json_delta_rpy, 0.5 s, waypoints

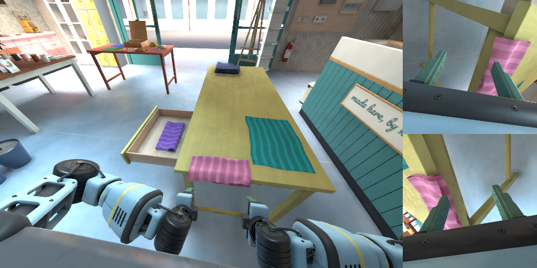R 370 -137 815, 63 1 -78, -78 0 -63, 70. L 368 89 816, 63 -1 -78, 78 2 63, 74. Base. Head 9 43. Camera 171 13 1368, 72 11 -68, 15 -99 0

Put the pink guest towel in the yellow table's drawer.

{"right": {"position": {"x": 43.9, "y": -0.7, "z": -24.8}, "rotation": {"roll": 0.9, "pitch": -33.1, "yaw": -0.5}, "grip": 0.73}, "left": {"position": {"x": 44.4, "y": 2.7, "z": -24.7}, "rotation": {"roll": -0.4, "pitch": -32.7, "yaw": 0.5}, "grip": 0.73}, "base": {"forward": 0.1, "left": 0.0, "turn_left": 0.0}}
